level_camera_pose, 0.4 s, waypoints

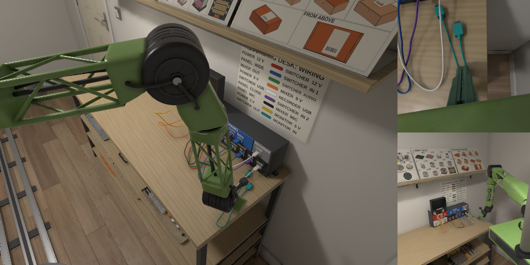R 160 850 588, 37 80 48, 79 0 -61, 0. Base. Camera 1676, 1 65 76, 100 -1 0
R540713397537580548579500439000 B500500500

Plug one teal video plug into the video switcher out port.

R540713397537580548579500438000
